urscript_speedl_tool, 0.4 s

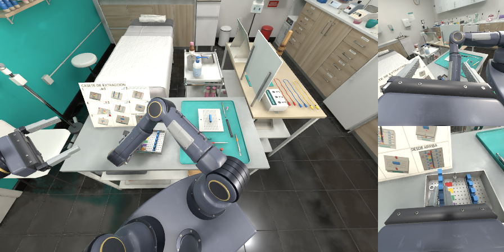R -310 719 417, 7 58 81, 100 0 -9, 11. L -379 351 211, 68 16 71, 66 27 -70, 110. Base. Head -32 55. Camera 787, 0 82 57, 100 0 0

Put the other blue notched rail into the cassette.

speedl(in_tool([-0.006, 0.002, 0.006, 0.00, 0.01, 0.00]), a=5) # right
rq_move(254) # right
speedl(in_tool([0.000, 0.000, 0.000, 0.00, 0.00, 0.00]), a=5) # left
rq_move(0) # left
set_base([0.000, 0.000, 0.000])
set_head([0.00, 0.00])
